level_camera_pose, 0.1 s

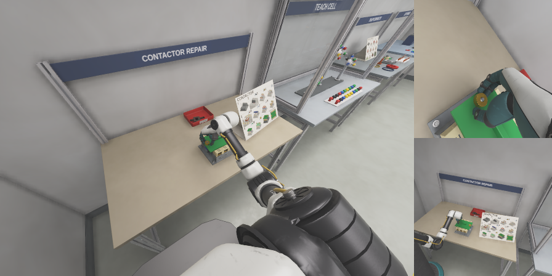R 3 594 537, 1 100 0, -87 0 49, 28, tips 16 25 124, 24 69 125, 6 69 125, -10 43 56, -22 42 51. Base. Head -32 46. Camera 709, 0 72 69, 100 0 0
R501648384501600500413500549028t500500500i500500500m500500500r500500500l500500500 B500500500 E500500

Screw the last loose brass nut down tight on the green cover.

R501648384500600500400500501028t500501500
